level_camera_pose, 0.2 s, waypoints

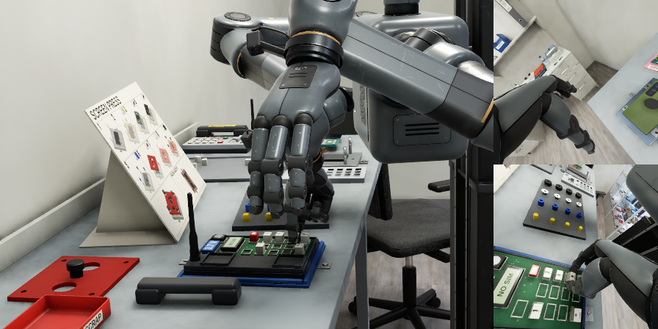R 63 420 1253, -22 97 -8, 50 18 85, 6, tips 16 29 124, 25 60 125, 6 44 69, -13 41 62. L 31 212 783, 1 100 -2, 41 1 91, 96, tips 17 13 122, 29 -106 123, 6 -107 125, -18 -107 121. Base. Camera 460, -1 23 97, 100 6 0
R516605563478597492550518585006t500500500i500500500m500500500r500500500 L508553446501600498541501591096t500500500i500500500m500500500r500500500 B500500500

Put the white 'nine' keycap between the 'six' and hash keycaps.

R516605563478597492550518585008t500498500i500502500
